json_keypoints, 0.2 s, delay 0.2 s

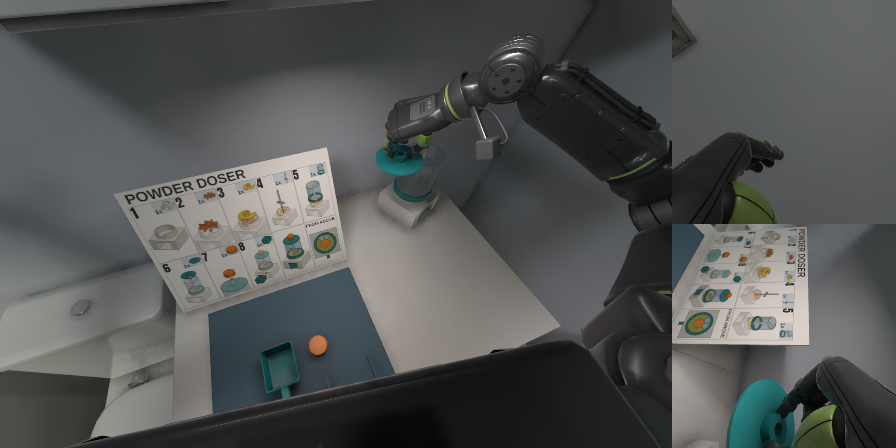R 486 -219 1104, 38 -12 -92, 28 96 -1, 14, tips 15 24 125, 15 61 126, 7 45 63, -10 43 55, -22 42 51. L 328 546 1349, 82 -55 17, -48 -81 -33, 96, tips 15 12 123, 21 -106 124, 4 -106 125, -13 -107 122, -28 -104 102. Base. Head -10 53. Camera 94 -12 1421, 59 -11 -80, -18 -98 0
{"right": {"points": [440.1, -204.7, 1214.0, 480.9, -235.7, 1104.2, 490.4, -202.6, 1103.8], "thumb": [15.2, 23.5, 124.7], "index": [15.3, 60.8, 126.1], "middle": [6.8, 45.1, 62.5], "ring": [-10.1, 43.2, 55.2], "little": [-22.2, 42.3, 50.7]}, "left": {"points": [229.9, 612.8, 1328.7, 299.9, 499.4, 1329.7, 355.7, 593.4, 1368.4], "thumb": [15.0, 12.0, 123.1], "index": [21.1, -105.6, 124.2], "middle": [4.0, -106.2, 125.3], "ring": [-12.6, -106.9, 121.5], "little": [-28.1, -104.4, 102.2]}, "base": [0.0, 0.0, 0.000], "head": [-0.180, 0.930]}

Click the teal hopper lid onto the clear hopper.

{"right": {"points": [499.4, -273.5, 1225.0, 537.0, -307.0, 1115.6, 546.6, -289.3, 1115.3], "thumb": [17.2, 47.7, 117.6], "index": [19.3, 38.0, 117.2], "middle": [6.8, 45.2, 62.9], "ring": [-10.2, 43.6, 55.3], "little": [-21.8, 42.4, 50.8]}, "left": {"points": [230.2, 612.4, 1328.7, 300.2, 498.9, 1329.8, 355.9, 593.0, 1368.6]}, "base": [0.0, -0.1, 0.000]}
